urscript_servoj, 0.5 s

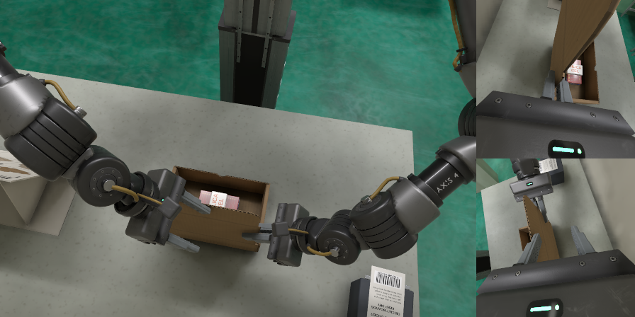R joints 81 19 -101 83 -39 10 67, 565 17 293, 1 63 -77, 100 -2 -1, 59. L joints 57 34 -89 77 -36 20 36, 520 109 168, -2 -77 -64, -100 2 0, 6. Torso joints 939. Base. Camera 721 106 943, -42 -7 -90, -22 97 3
servoj([1.4089, 0.3231, -1.7618, 1.4500, -0.6874, 0.1676, 1.1670]) # right
rq_move(118) # right
servoj([1.0008, 0.5983, -1.5619, 1.3484, -0.6346, 0.3428, 0.6313]) # left
rq_move(241) # left
set_torso([0.939])
set_base([0.000, 0.000, 0.0000])

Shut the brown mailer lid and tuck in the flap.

servoj([1.3555, 0.3054, -1.7761, 1.5771, -0.7029, -0.0057, 1.2255]) # right
rq_move(117) # right
servoj([1.0020, 0.5952, -1.5622, 1.3408, -0.6356, 0.3468, 0.6305]) # left
rq_move(244) # left
set_base([0.000, 0.000, -0.0001])
